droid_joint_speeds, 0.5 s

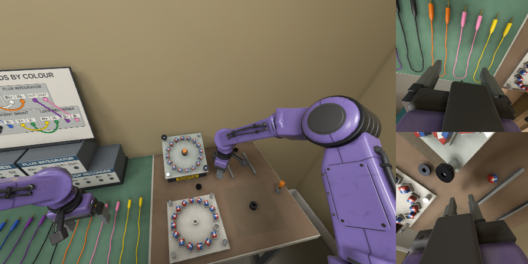R joints 127 17 21 90 -23 -54 -11, 547 -211 63, 0 0 -100, 80 -60 -1, 31. L joints 157 39 9 126 -42 -57 54, 409 280 122, 1 0 -100, 0 -100 0, 94. Torso joints 785. Base. Camera 135 -17 653, 77 -16 -62, -20 -98 0

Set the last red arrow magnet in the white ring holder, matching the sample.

[-0.37, -0.05, 0.11, -0.69, 0.17, -0.33, -0.26, 0.67, 0.01, 0.00, 0.00, 0.00, 0.00, 0.00, 0.00, 0.00, 0.000, 0.000, 0.000, 0.000]
